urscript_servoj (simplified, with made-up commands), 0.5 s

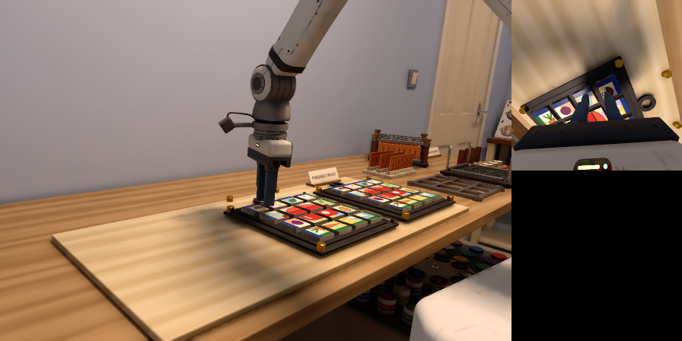R joints -2 39 102 0 39 -74, 605 19 66, 0 0 -100, 97 -25 0, 28. Torso joints 537. Base. Camera -15 506 292, 79 -58 -21, -58 -81 6
servoj([-0.0351, 0.6848, 1.7773, 0.0005, 0.6764, -1.2848])
rq_move(190)
set_torso([0.537])
set_base([0.000, 0.000, 0.0000])

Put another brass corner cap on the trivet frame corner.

servoj([-0.0127, 0.9599, 1.2346, -0.0023, 0.9356, -0.6319])
